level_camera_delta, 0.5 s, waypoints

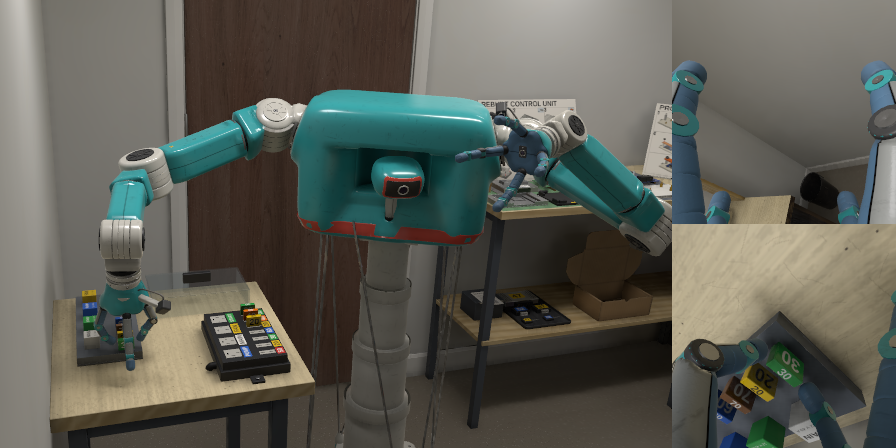R -358 662 1212, -6 98 18, -94 0 -33, 36, tips 0 -25 123, 93 0 111, 0 25 123, -96 0 109. L 280 286 1154, -67 11 -73, -73 5 68, 126, tips 0 73 123, 73 0 123, 0 -73 123, -73 0 123. Base. Camera 705, 2 33 94, 100 -5 0

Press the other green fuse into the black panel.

R500502499499501500474t500516495i499500500m500480492r505500504 L500500500500500500500 B500500500
